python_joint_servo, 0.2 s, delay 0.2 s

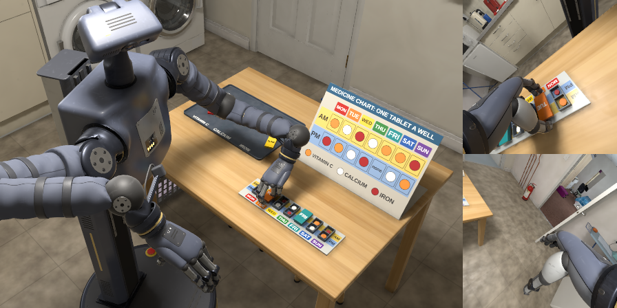R joints 35 122 -20 131 103 -53 31, 383 -380 390, 0 0 -100, 100 0 0, 96, tips 15 -12 123, 21 106 124, 4 106 125, -13 107 122, -28 104 102. L joints 19 36 -25 96 78 -98 -87, 408 216 28, 1 0 -100, 43 90 0, 68, tips 15 -5 124, 24 -88 125, 6 -88 125, -10 -41 62, -21 -39 57. Torso joints 684. Base. Camera 661 -912 1236, -24 70 -67, 95 33 0
right.servo_j([0.604, 2.131, -0.350, 2.283, 1.806, -0.932, 0.545])
right.gripper.move(0.096)
right.move_thumb(0.015, -0.012, 0.123)
right.move_index(0.021, 0.106, 0.124)
right.move_middle(0.004, 0.106, 0.125)
right.move_ring(-0.013, 0.107, 0.122)
right.move_little(-0.028, 0.104, 0.102)
left.servo_j([0.334, 0.635, -0.428, 1.672, 1.359, -1.703, -1.515])
left.gripper.move(0.068)
left.move_thumb(0.015, -0.005, 0.124)
left.move_index(0.024, -0.088, 0.125)
left.move_middle(0.006, -0.088, 0.125)
left.move_ring(-0.010, -0.041, 0.062)
left.move_little(-0.021, -0.039, 0.057)
torso.move(0.684)
base.move(0.000, 0.000, 0.000)

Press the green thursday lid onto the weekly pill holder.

left.servo_j([0.336, 0.636, -0.427, 1.676, 1.361, -1.706, -1.511])
left.move_thumb(0.015, -0.004, 0.124)
left.move_ring(-0.010, -0.041, 0.065)
left.move_little(-0.021, -0.039, 0.059)
